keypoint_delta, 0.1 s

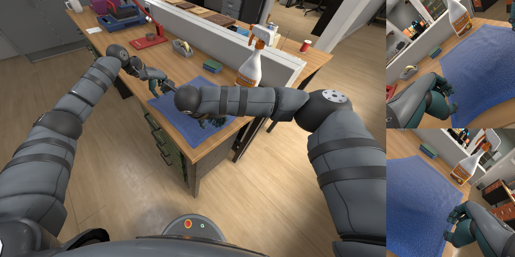R 55 411 319, 0 100 0, 73 0 69, 21, tips 15 31 124, 21 66 125, 4 68 125, -12 67 122, -27 69 109. L -140 412 487, 0 100 -1, -73 0 -68, 22, tips 15 -29 124, 21 -66 125, 4 -67 125, -12 -67 122, -28 -69 109. Camera 456, 0 81 59, 100 0 0

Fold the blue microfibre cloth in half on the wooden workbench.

R473505473503501503496501493t501508498i500495499m500497500r500500500l500500500 L477505508507500508492500492t500499500i500501500m500501500r500501500l500501500
